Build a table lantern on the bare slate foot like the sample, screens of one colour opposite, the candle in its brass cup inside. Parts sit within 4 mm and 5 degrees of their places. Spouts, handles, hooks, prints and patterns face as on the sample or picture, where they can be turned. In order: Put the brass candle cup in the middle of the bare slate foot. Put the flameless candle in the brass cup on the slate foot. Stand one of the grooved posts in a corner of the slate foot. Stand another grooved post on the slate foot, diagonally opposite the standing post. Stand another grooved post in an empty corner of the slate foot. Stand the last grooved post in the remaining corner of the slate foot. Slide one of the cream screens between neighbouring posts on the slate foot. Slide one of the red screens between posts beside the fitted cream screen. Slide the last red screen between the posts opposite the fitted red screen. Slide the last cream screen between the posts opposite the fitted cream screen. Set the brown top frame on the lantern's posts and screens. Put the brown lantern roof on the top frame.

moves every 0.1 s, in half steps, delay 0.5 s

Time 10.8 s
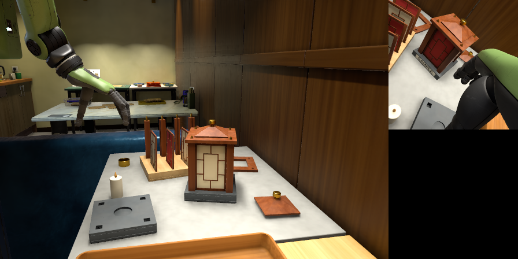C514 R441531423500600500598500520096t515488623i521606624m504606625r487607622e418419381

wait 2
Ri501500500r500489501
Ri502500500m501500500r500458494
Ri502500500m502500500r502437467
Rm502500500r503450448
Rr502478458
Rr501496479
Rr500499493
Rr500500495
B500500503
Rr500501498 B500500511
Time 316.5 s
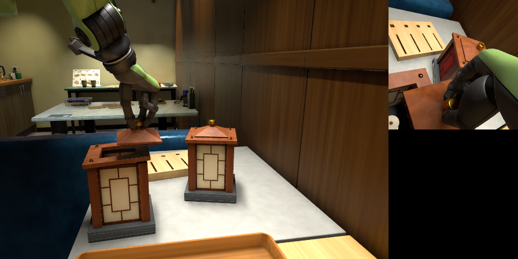C514 R466527403499600497558503581013t514531624i523559625m505559625r490543555e439422339

hold
hold
hold
hold
R502498500500502498500
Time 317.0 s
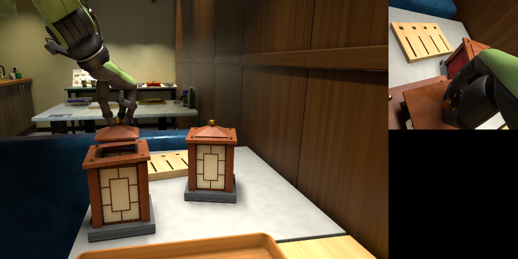C514 R455527406499600498558503581013t514531624i523559625m505559625r490543555e433427335

hold
hold
hold
hold
hold
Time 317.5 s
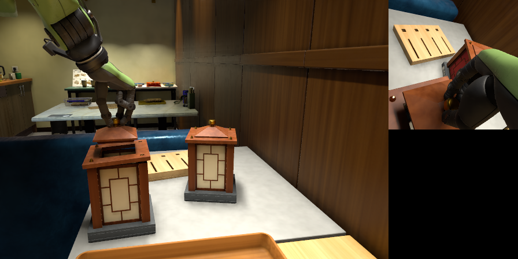C514 R455527407499600498559502581013t514531624i523559625m505559625r490543555e433427335

R502498500
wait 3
R500504500
R500516500e502518500
R500532502e500532500
R500542502e500542500
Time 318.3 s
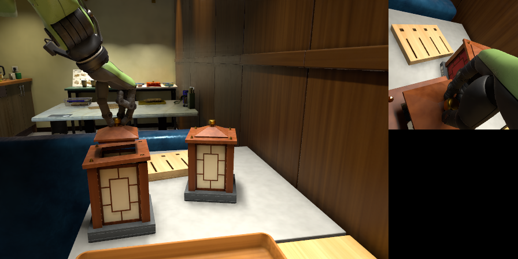C514 R455527407500600498559502581013t514531624i523559625m505559625r490543555e433427335

R500540502e504542502
R500528502e504528502
hold
hold
hold
hold
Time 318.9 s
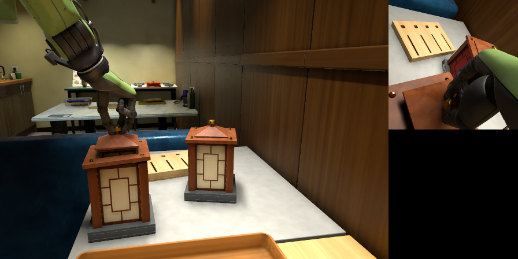C514 R455534406500600498559502581013t514530624i523559625m505559625r490543555e433435335

hold
R500504500
R500510500e500512500
R500512502e502514500
hold
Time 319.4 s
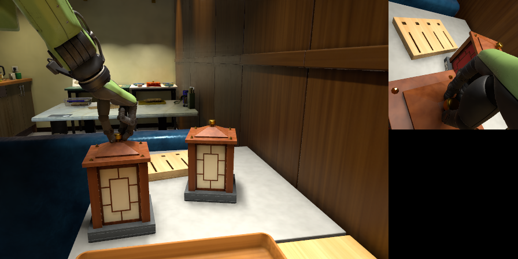C514 R455536407500600498559502581013t515530624i523559625m505559625r490543555e433437335

R500506498498500500500
Ri499489497m500492496
hold
hold
hold
R500502496
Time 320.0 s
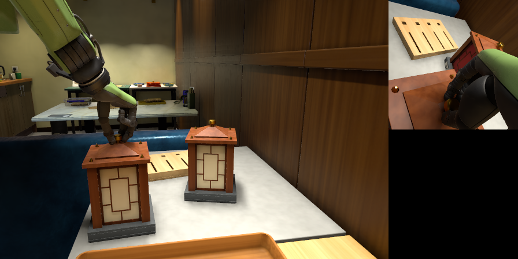C514 R455538407500600498559501581014t514529624i523558625m505558625r490543555e433438335

R500500494
R500500496
hold
hold
Rt501512497i498494498m500495498
Rt500501500i500499500m500499500
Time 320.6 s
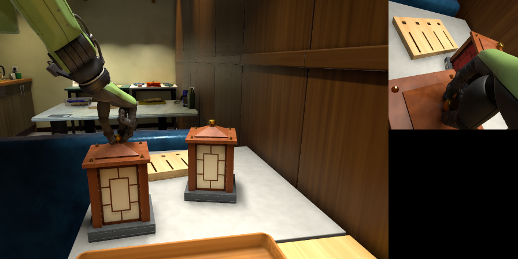C514 R455537407500600498559502581013t515530624i524558626m505558625r490543555e433438335

Rt500498500i500501500m500501500
Rt500497500i500502500m500502500
Rt500497500i500503500m500504500
Rt500494500i500510500m500508500r500499502
Rt500491500i499516499m500513500r500499505
Rt500494500i499513499r500499506
Ri499505499m501506500r500499505
Rr500499505
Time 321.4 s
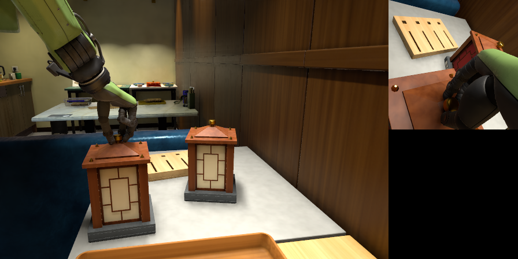C514 R455537407500600497559502581018t515527625i525561626m505561625r490543555e433438335

Rr500499504
Ri500499500r500499503
hold
hold
R500496500
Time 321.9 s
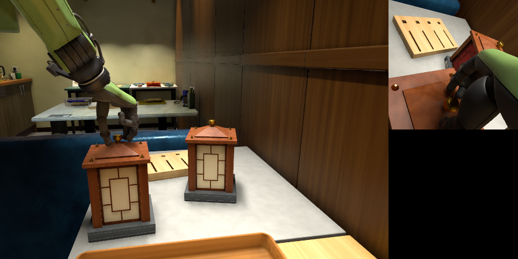C514 R455537407500600497559502581040t515520625i524575625m506574625r490541562e433438335

R500484500e500484500
R500468500e500468500
R500456500e502458500
R498454500e498456500
R498462500e498464498
R500480500e498480498
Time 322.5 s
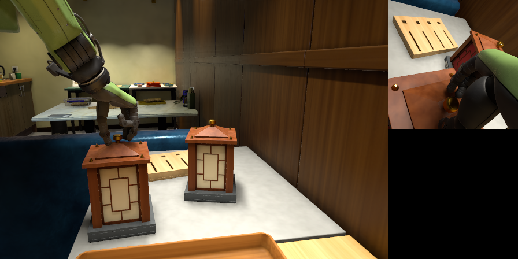C514 R455537407500600497559502581040t515519625i524574625m506574625r490540566e433436335

hold
hold
hold
hold
R498494504496498500500
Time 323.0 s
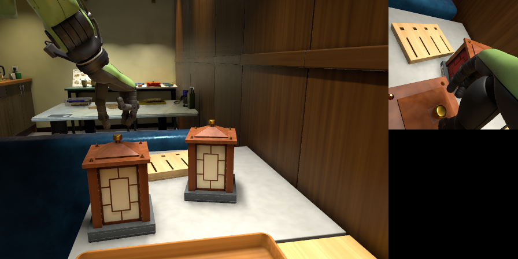C514 R455526407500600497559502581040t515519625i524574625m506574625r490540566e433427335

R500486506492498497500
R501480510486496495500
R499474512482494493500
R497470514481492491500
R495464514481492491500
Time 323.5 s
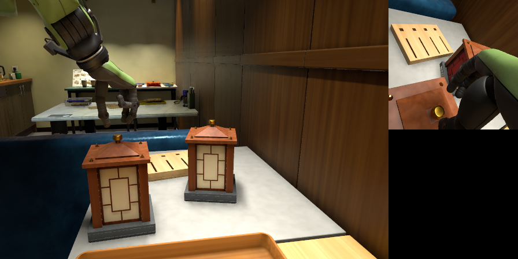C514 R455526407500600497559502581040t515519625i524574625m506574625r490540566e434426336

R493466512483494491500
R493472510485494491500
R495482508488496493500
R498488506494498496500
hold
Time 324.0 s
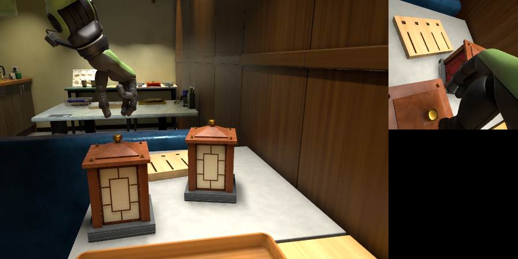C514 R455520409507598483555511583040t515519625i524574625m506574625r490540566e446416345

hold
hold
hold
hold
hold
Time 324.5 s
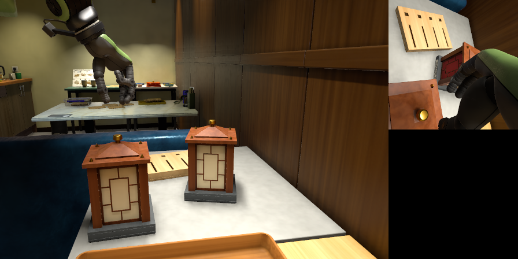C514 R454514411513596474553516583040t515519625i524574625m506574625r490540566e453411353

hold
R500498500
hold
hold
hold
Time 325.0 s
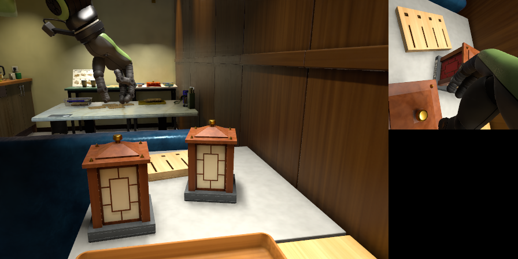C514 R454514411513596474553516584040t515519625i524574625m506574625r490540566e452411353

hold
hold
hold
hold
hold
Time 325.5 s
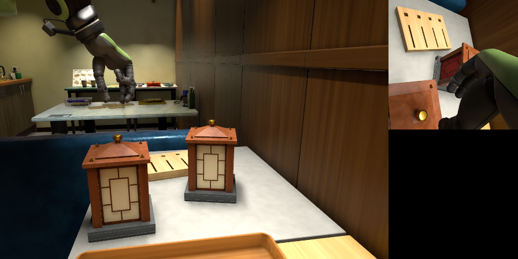C514 R454514411514596474553516583040t515519625i524574625m506574625r490540566e452411353

hold
hold
hold
hold
hold
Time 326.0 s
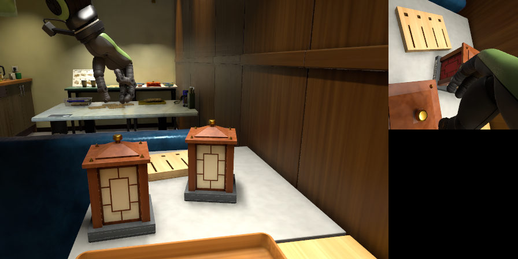C514 R454514411514596474553516583040t515519625i524574625m506574625r490540566e453411353

done
